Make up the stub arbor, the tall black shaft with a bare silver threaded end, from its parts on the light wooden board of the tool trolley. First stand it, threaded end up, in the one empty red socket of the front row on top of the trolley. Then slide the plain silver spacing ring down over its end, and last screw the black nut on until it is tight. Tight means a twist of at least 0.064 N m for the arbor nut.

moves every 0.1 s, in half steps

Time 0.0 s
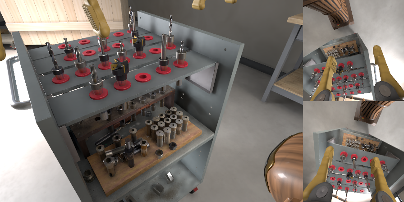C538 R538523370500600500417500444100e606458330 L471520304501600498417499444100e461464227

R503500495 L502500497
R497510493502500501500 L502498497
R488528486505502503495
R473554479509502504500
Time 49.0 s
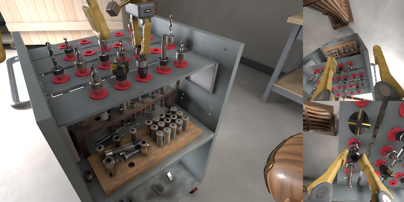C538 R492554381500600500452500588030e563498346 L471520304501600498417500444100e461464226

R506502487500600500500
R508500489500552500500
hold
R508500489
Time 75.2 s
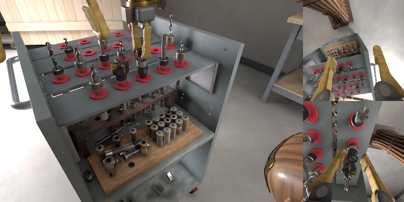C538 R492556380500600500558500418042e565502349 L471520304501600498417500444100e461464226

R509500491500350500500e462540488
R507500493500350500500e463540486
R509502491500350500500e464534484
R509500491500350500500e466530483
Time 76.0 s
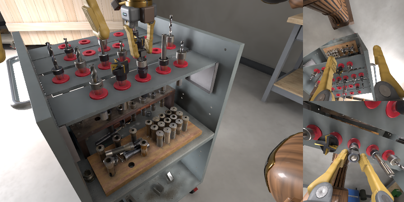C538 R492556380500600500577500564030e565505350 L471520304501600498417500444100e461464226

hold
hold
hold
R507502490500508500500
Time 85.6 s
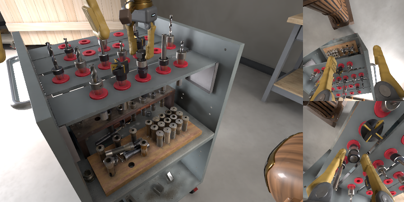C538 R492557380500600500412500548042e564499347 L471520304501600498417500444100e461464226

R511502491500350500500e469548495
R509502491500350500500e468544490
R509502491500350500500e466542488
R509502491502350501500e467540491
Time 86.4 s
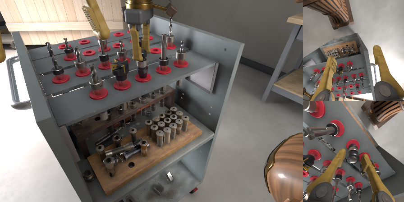C538 R492557380500600500472500404042e565503349 L471520304501600498417500444100e461464226

R507500490500350500500
R509500491500350500500
R509500491502350501500e468536490
R509500491502350501500e465536490
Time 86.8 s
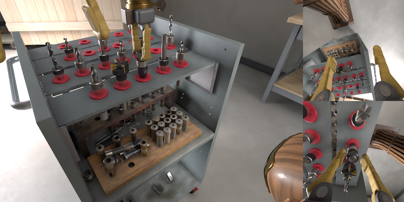C538 R492557380500600500558500419042e565503349 L471520304501600498417500444100e461464226

R509500491500350500500e465540487
R509502494500350500500
R507500493500350500500
R507500493500350500500
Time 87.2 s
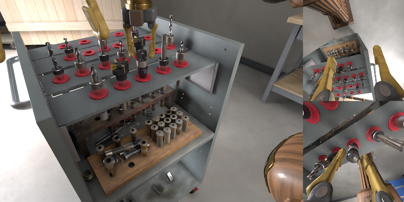C538 R492557380500600500600500495042e565505350 L471520304501600498417500444100e461464226

R509500491500350500500
R509500491502358501478
R509500491502400501500e468530487
R509500491500448500500
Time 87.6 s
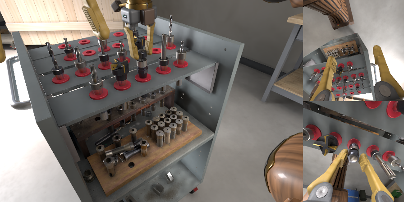C538 R492557380500600500577500564030e565505350 L471520304501600498417500444100e461464226

hold
hold
hold
R509502491500508500500
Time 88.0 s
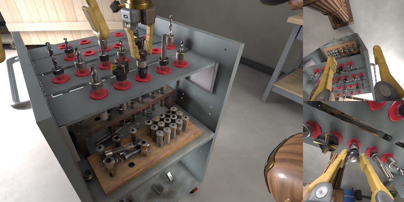C538 R492557380501600500575500566030e565506350 L471520304501600498417500444100e461464226

R509502491500550500500
R509502491500596500500
R509502491502632501500
R509502491500644500500e467522481
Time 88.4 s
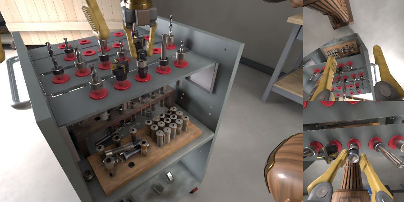C538 R492557380500600500599500516030e565505350 L471520304501600498417500444100e461464226

R509502491501648498500e462528481
R510502493500650497500
R511502491501650498500
R511502488501648498500
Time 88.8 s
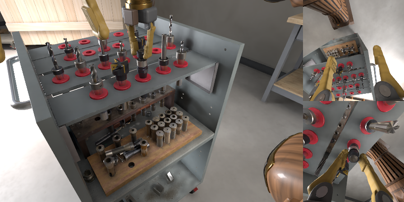C538 R492557381499600500574501432030e565505350 L471520304501600498417500444100e461464226

R512502486501648498500
R509502487500648497500e460526477
R509502487498648499500e461530482
R509502487498648499500
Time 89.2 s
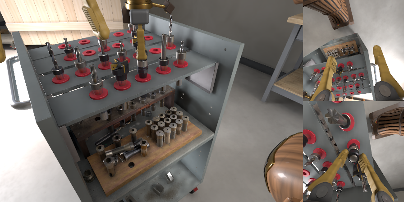C538 R492557381500600501493501400030e565503349 L471520304501600498417500444100e461464226

R509502487498648499500
R508502486498648499500
R508502486500650500500
R508502486500650500500e467528481
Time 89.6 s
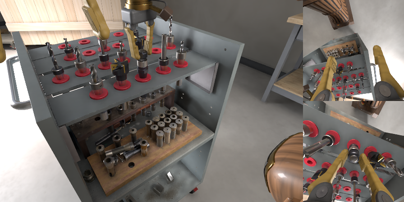C538 R492557381500600500418501443030e564501348 L471520304501600498417500444100e461464226

R508502486500650500500e467530484
R508502486499648502500e465530487
R508502486499648502500e466528486
R508502486500648500500e467528481
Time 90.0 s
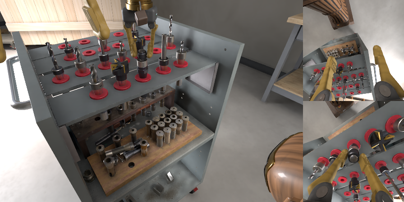C538 R492557381500600500404500528030e564501348 L471520304501600498417499444100e461464226

R508502486500650500500e463528483
R506502487500650500500e464528482
R506502487500650500500e461530482
R506502487500640500500e460530484
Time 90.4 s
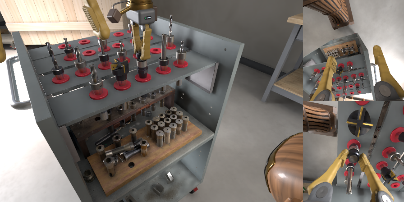C538 R492557381500600500463500593030e564499347 L471520304501600498417500444100e461464226

R506502487500598500500
R508502489500550500500
hold
hold
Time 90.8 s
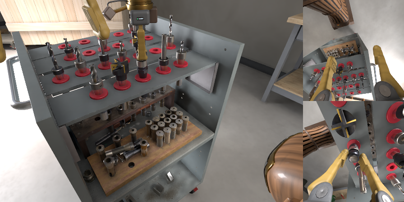C538 R492557381500600500495500600030e564498347 L471520304501600498417500444100e461464226

hold
R507502490498450499512
R507502490498400499500
R508502489500360500500
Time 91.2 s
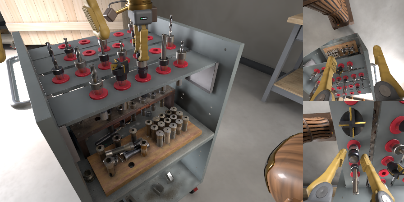C538 R492557380500600500462500592042e564499346 L471520304501600498417500444100e461464226

R510502490500350500500
R510500493500350500500e470546494
R509500491500350500500e466550496
R509502491500350500500e467548494
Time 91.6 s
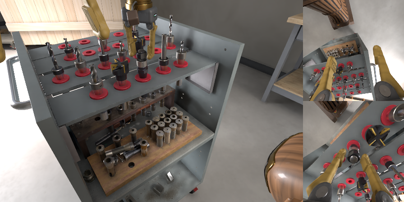C538 R492557380500600500404500528042e564500348 L471520304501600498417500444100e461464226

R510504493500350500500e467544491
R510500493501350498500e465542487
R509500491500350500500
R509502491500350500500
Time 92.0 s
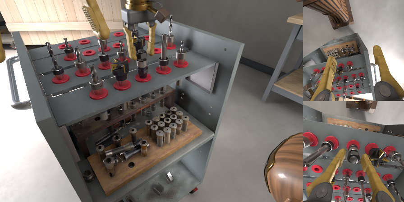C538 R492557380500600500412500452042e564502349 L471520304501600498417500444100e461464226

R509502491500350500500
R509500491502350501500
R509500491502350501500
R509500491502350501500e467540491
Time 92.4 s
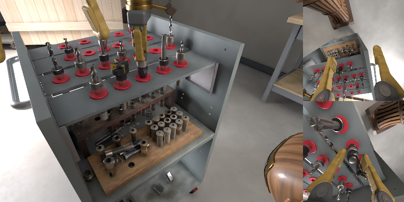C538 R492558380500600500494500400042e565502349 L471520304501600498417500444100e461464226

R509500491500350500500
R509500491500350500500
R507500493500350500500
R506500492500350500500
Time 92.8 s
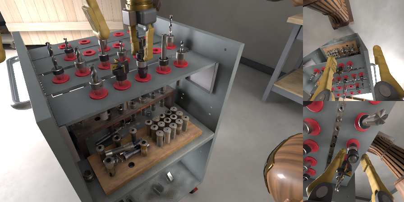C538 R492557380500600500575500433042e565504350 L471520304501600498417500444100e461464226

R506500492500350500500
R509500491500350500500e469534485
R509500491502350501500e470536491
R510502493500350500500
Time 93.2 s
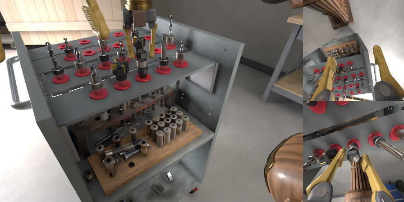C538 R492557380500600500599500517042e565505350 L471520304501600498417500444100e461464226

R510502493500358500478
R509500491500400500500
hold
R509498491500484500500
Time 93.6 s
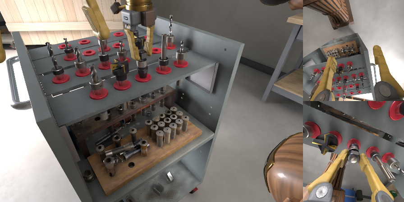C538 R492558380501600500575500566029e565506350 L471520304501600498417500444100e461464226

R507498490500504500500
R507498490500548500500
R507498490502598501500
R509498491502634501500e470522484
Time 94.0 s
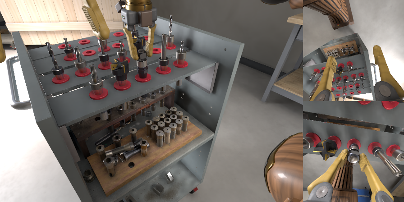C538 R492558380500600500593500537029e565506350 L471520304501600498417500444100e461464226

R509498491502646501500
R509498491500648500500
R510498493500650500500
R510498490501648498500
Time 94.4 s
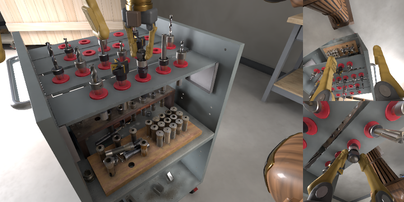C538 R492558381499600500587501450029e565505350 L471520304501600498417500444100e461464226

R511500488500648497500e461524479
R509500487500648497500e461528479
R509500487498648499500e462528481
R509500487500648497500e463522476
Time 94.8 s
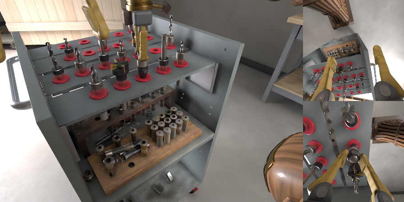C538 R492558381499600500515500401029e565504350 L471520304501600498417500444100e461464226

R510500485500648497500e460522477
R510500485498648499500e461524482
R508500486500648500500e465524480
R508500486500648500500e465524480
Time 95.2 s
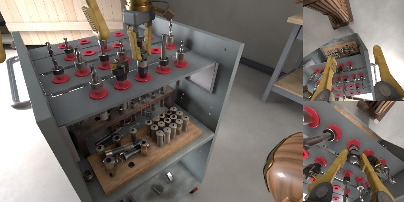C538 R492558381500600500433500426029e565503349 L471520304501600498417500444100e461464226

R508500486500650500500e462526481
R508500486500650500500
R508500486500650500500
R508500486500648500500
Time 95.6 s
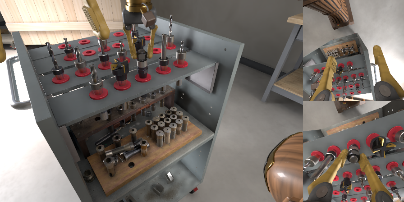C538 R492558381500600500400500507029e564501348 L471520304501600498417500444100e461464226

R509500487500648500500
R508500486500648500500e464530484
R506500487500650500500e466534486
R506500487500650500500
